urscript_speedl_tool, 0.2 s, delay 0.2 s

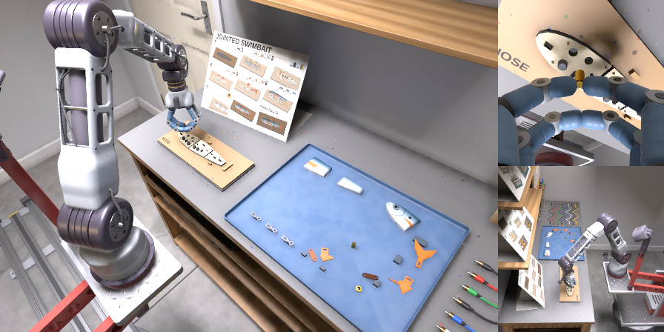R -290 730 899, 0 97 -25, 100 0 -3, 4, tips 19 -11 131, 18 9 131, -18 6 130, -18 -6 130. Base. Camera 806, -7 72 69, 100 9 0

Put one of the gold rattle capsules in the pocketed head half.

speedl(in_tool([0.004, -0.003, 0.009, 0.00, 0.00, -0.02]), a=5)
rq_move(255)
set_thumb([0.000, 0.000, 0.000])
set_index([0.000, 0.000, 0.000])
set_middle([0.000, 0.000, 0.000])
set_ring([0.000, 0.000, 0.000])
set_base([0.000, 0.000, 0.00])
